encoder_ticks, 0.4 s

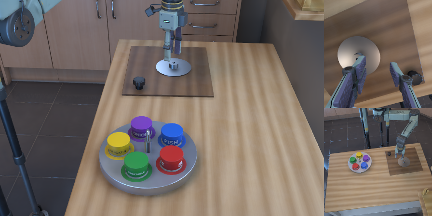R joints -59 101 82 107 -103 -94 -18, 697 31 99, 0 0 -100, -53 -85 0, 46. Torso joints 618. Camera 478 -1016 659, 15 79 -59, 98 -17 1
1381,3195,2979,3268,878,974,1846,46,618

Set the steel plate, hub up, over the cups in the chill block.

1350,3166,3017,3217,923,993,1870,46,618
